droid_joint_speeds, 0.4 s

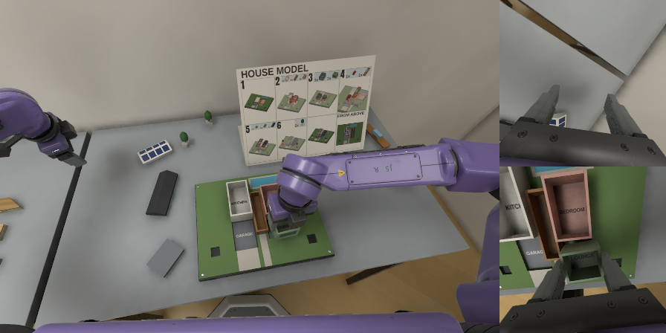R joints 93 44 77 132 55 96 47, 337 -96 885, 0 1 -100, 21 -98 0, 59. L joints 139 71 30 98 -74 -72 -17, 545 483 932, 31 16 -94, 81 46 35, 76. Torso joints 728. Base. Head -1 55. Camera 122 -1 1434, 57 -1 -82, -3 -100 0

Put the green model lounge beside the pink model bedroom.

[-0.04, -0.04, -0.01, -0.04, -0.03, -0.02, 0.07, 0.48, 0.00, 0.00, 0.00, 0.00, 0.00, 0.00, 0.00, 0.19, 0.000, 0.000, 0.000, 0.000, 0.00, 0.00]
